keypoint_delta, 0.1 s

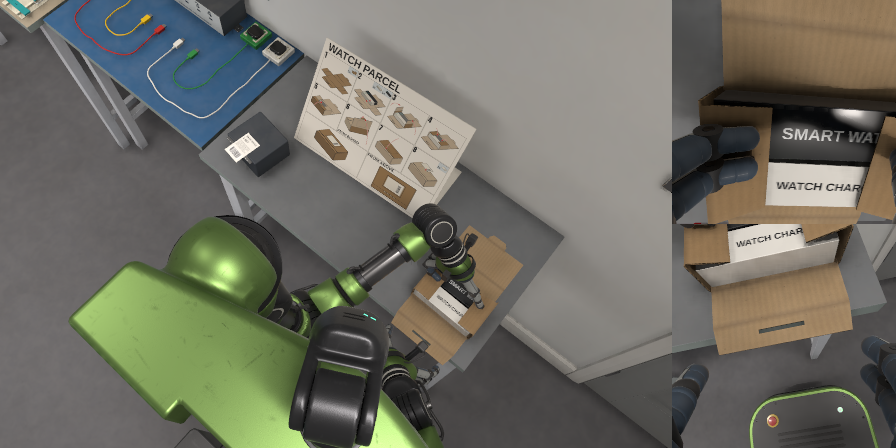R 173 1289 233, 37 82 44, 69 6 -72, 117, tips 0 -68 146, 12 66 147, -12 67 147. L 276 1303 399, 6 100 -5, 76 -8 -65, 95, tips 0 88 139, 12 -25 131, -12 -25 131. Base. Camera 1349, 1 92 39, 100 -1 0

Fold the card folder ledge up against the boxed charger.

R500520499511502488487499512t500510499i500490499m500490499 L497508501499498499506501493t500500500i500501500m500500501 B500500500
